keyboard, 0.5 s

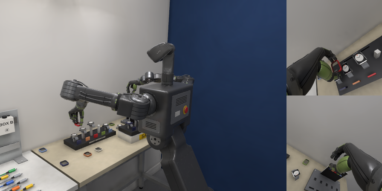R -92 370 1649, -30 93 22, -74 -37 56, 16, tips 15 31 125, 24 62 125, 6 62 125, -10 40 66, -22 39 59. L -413 515 1327, 1 100 0, 76 -1 -65, 40, tips 14 -17 124, 24 -73 125, 6 -73 125, -10 -43 56, -22 -42 51. Base. Camera 657, 1 23 97, 100 -3 0

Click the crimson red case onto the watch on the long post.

L> d59 r16 w52 e1 x15
